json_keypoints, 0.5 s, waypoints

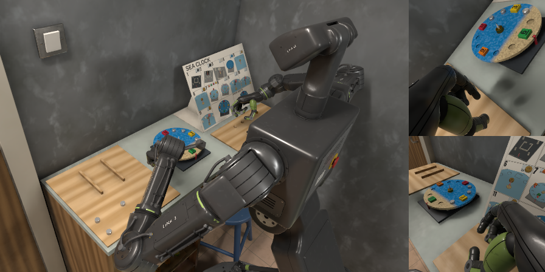R 375 -345 96, -20 61 -76, 91 40 9, 13, tips 17 27 107, 17 67 108, 6 43 74, -10 40 66, -21 39 60. L 396 90 76, 1 -2 -100, -89 46 -2, 15, tips 15 -26 124, 15 -68 125, 6 -43 74, -10 -40 66, -22 -39 60. Base. Camera -164 679 864, 45 -65 -61, -77 -63 9
{"right": {"points": [398.3, -418.5, 187.7, 359.6, -351.5, 94.4, 389.7, -338.3, 97.3], "thumb": [16.9, 27.1, 106.5], "index": [17.3, 66.8, 108.0], "middle": [6.5, 43.4, 74.4], "ring": [-9.9, 40.1, 66.1], "little": [-21.5, 38.7, 59.9]}, "left": {"points": [395.3, 91.8, 196.3, 380.8, 97.6, 76.0, 411.8, 81.5, 76.6], "thumb": [14.8, -25.9, 124.1], "index": [15.3, -68.3, 125.3], "middle": [6.2, -43.4, 74.0], "ring": [-10.0, -40.0, 65.8], "little": [-21.7, -38.9, 59.6]}, "base": [0.0, 0.0, 0.000]}

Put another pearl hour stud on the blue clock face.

{"right": {"points": [398.2, -418.4, 187.8, 359.2, -351.6, 94.5, 389.9, -338.1, 97.4], "thumb": [17.0, 26.9, 106.6], "index": [18.1, 66.5, 107.9], "middle": [5.7, 43.8, 74.0], "ring": [-10.0, 40.1, 65.9], "little": [-21.2, 38.6, 60.0]}, "left": {"points": [370.9, 191.1, 181.9, 354.6, 194.1, 61.8, 388.3, 184.9, 62.1], "thumb": [15.2, -25.6, 124.1], "middle": [6.3, -43.6, 73.4], "ring": [-10.1, -39.9, 65.8], "little": [-21.4, -38.9, 59.7]}, "base": [-0.1, 0.0, 0.000]}
